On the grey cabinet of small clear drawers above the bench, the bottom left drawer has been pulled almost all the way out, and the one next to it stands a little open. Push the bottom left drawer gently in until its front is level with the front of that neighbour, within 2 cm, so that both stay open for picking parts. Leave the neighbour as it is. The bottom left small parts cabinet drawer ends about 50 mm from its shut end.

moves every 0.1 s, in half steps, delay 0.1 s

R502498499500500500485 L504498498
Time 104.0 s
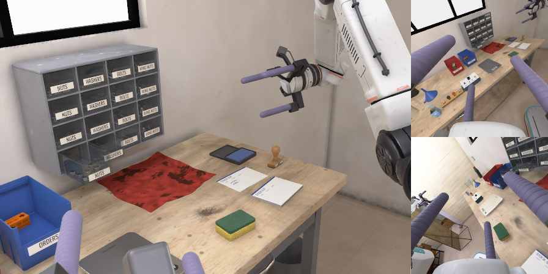C523 R530573502410510457456482588116e567501460 L478562322476507597597504524116e574544206

R493500492497502499500
R477502483493508495470e484492479
R458506473488514491500
R443512463484518488480
R432518455481520485500
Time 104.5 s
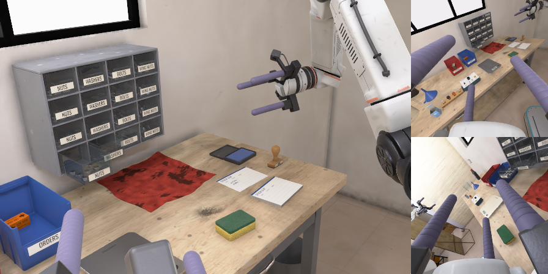C523 R523574498408511463462491592081e564499455 L478562322476507597597504524116e574544206

R425520454478524485485e427498424
R423524455478524485500e424504416
R425528454477524483485e431506412
R426530456475526484500e454500411
R424532457476526486485e467500411
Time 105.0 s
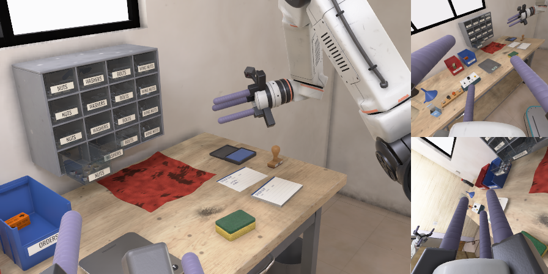C523 R501581486404520481484515598042e546499435 L478562322476507597597504524116e574544206

R425534459477524483500e463508406
R424536462477524483486e458516402
R424538464477524483500e460524401
R423540467477526483488e464530401
R422540470477526483500e470532403
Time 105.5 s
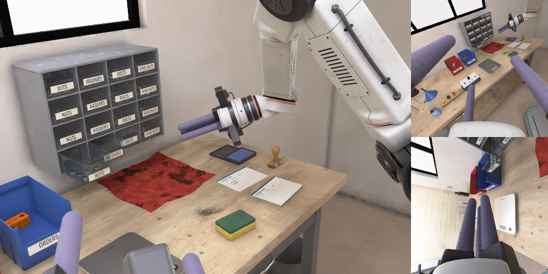C523 R480592475405532498511537592009e536502410 L478562322476507597597504524116e574544206

R421540472478526485500e473536412
R421540477478524485500e476540422
R420542482477524483500e478540435
R419544490477526483500e485526465
R420542496478524485500e497500506
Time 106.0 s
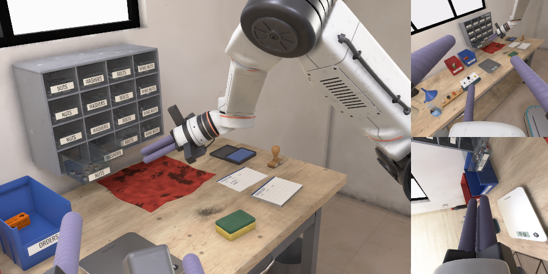C523 R457604468413548511538552576009e529511389 L478562322476507597597504524116e575544206

R426538506479522486500e501486543
R434534518481520485500e498486558
R446526523484518488500e491498550
R459518525486514492500e486508537
R470512521490510494500e486510528
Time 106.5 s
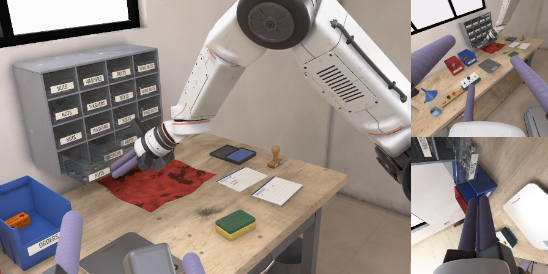C523 R439614471422561517558558557009e528509397 L478562322476507597597504524116e575544206

R482508517494508497500
R491504512496506497500
hold
hold
R503496501
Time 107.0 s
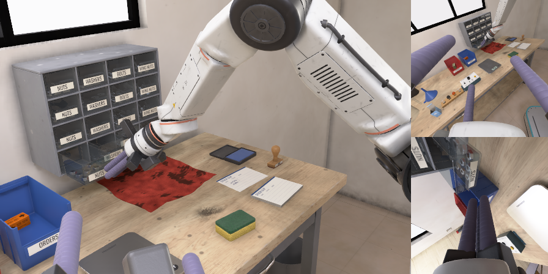C523 R435616474425564518563559551009e526511402 L478562322476507597597504524116e575544206

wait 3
R504498503
hold
hold
R503498501
hold
hold
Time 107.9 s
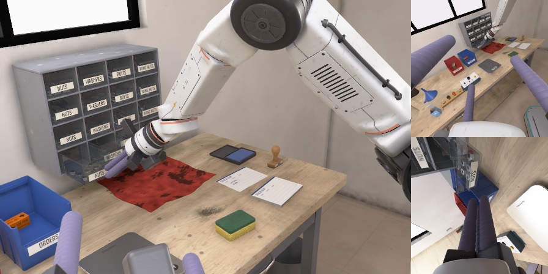C523 R435616474425564518562559551009e526511402 L478562322476507597597504524116e575544206

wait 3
R491498512
R478500521
R471500527
R471500527e481518524
R478500523e483516519
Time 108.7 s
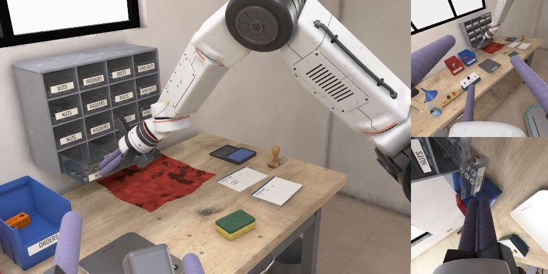C523 R430616478425564518562559551009e524512407 L478562322476507597597504524116e575544206

R483498519e486514517
R485496515e490512515
R486498517e491514516
R483498519e487516518
R480498522e486516521
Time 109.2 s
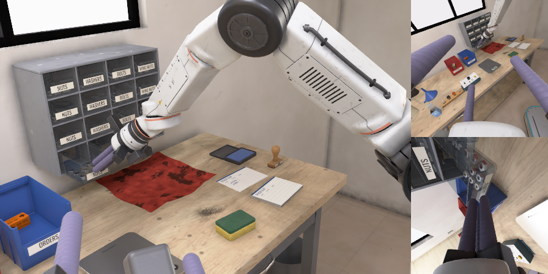C523 R424616483425564518562559551008e522515411 L478562322476507597597504524116e575544206

R478498523e486516521
R478500523e486518521
R479500520e486520521
R479498520e488520520
R481498519e488518516
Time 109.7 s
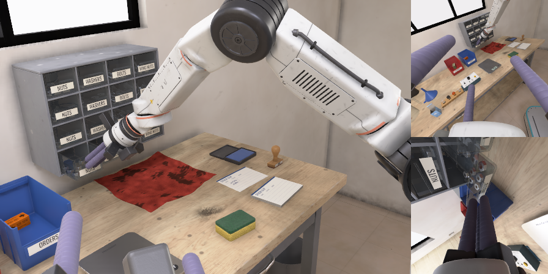C523 R418616489425564518563559551008e519518417 L478562322476507597597504524116e575544206

R485498518e488518516
R489498513e491514512
R491498509e491514509
R494496506
R497498504
